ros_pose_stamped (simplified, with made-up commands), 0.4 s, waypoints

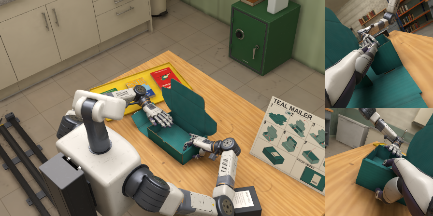R 500 -6 29, -31 42 -85, 4 90 43, 21, tips 7 31 121, 23 80 122, 2 54 120, -18 79 118, -39 123 86. L 526 242 10, -18 -52 -83, 3 84 -54, 29, tips 52 -105 74, 27 -145 95, 4 -154 102, -17 -145 97, -39 -120 87. Base. Camera -428 -854 1500, 49 54 -68, 70 -71 -6
right_pose: {position: {x: 0.5000, y: -0.0055, z: 0.0288}, orientation: {x: 0.013, y: -0.963, z: -0.220, w: 0.156}}
right_gripper: {position: 0.0211}
right_thumb: {thumb_x: 0.0068, thumb_y: 0.0310, thumb_z: 0.1209}
right_index: {index_x: 0.0230, index_y: 0.0800, index_z: 0.1218}
right_middle: {middle_x: 0.0018, middle_y: 0.0543, middle_z: 0.1204}
right_ring: {ring_x: -0.0181, ring_y: 0.0795, ring_z: 0.1178}
right_little: {little_x: -0.0394, little_y: 0.1229, little_z: 0.0857}
left_pose: {position: {x: 0.5257, y: 0.2423, z: 0.0101}, orientation: {x: -0.042, y: -0.956, z: 0.277, w: 0.083}}
left_gripper: {position: 0.0294}
left_thumb: {thumb_x: 0.0516, thumb_y: -0.1050, thumb_z: 0.0742}
left_index: {index_x: 0.0272, index_y: -0.1454, index_z: 0.0949}
left_middle: {middle_x: 0.0045, middle_y: -0.1536, middle_z: 0.1020}
left_ring: {ring_x: -0.0174, ring_y: -0.1450, ring_z: 0.0972}
left_little: {little_x: -0.0391, little_y: -0.1205, little_z: 0.0872}
base: {forward: 0.0000, left: 0.0000, turn_left: 0.000}

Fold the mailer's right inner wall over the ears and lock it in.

right_pose: {position: {x: 0.4971, y: -0.0083, z: 0.0328}, orientation: {x: 0.004, y: -0.960, z: -0.216, w: 0.179}}
right_gripper: {position: 0.0183}
right_thumb: {thumb_x: 0.0063, thumb_y: 0.0327, thumb_z: 0.1204}
right_index: {index_x: 0.0229, index_y: 0.0794, index_z: 0.1219}
right_middle: {middle_x: 0.0029, middle_y: 0.0501, middle_z: 0.1179}
right_ring: {ring_x: -0.0181, ring_y: 0.0793, ring_z: 0.1178}
right_little: {little_x: -0.0378, little_y: 0.1247, little_z: 0.0840}
left_pose: {position: {x: 0.5257, y: 0.2423, z: 0.0041}, orientation: {x: -0.043, y: -0.958, z: 0.273, w: 0.080}}
left_gripper: {position: 0.0287}
left_thumb: {thumb_x: 0.0494, thumb_y: -0.1054, thumb_z: 0.0746}
left_index: {index_x: 0.0273, index_y: -0.1459, index_z: 0.0942}
left_middle: {middle_x: 0.0046, middle_y: -0.1537, middle_z: 0.1016}
left_little: {little_x: -0.0395, little_y: -0.1196, little_z: 0.0877}
base: {forward: -0.0001, left: -0.0005, turn_left: 0.000}
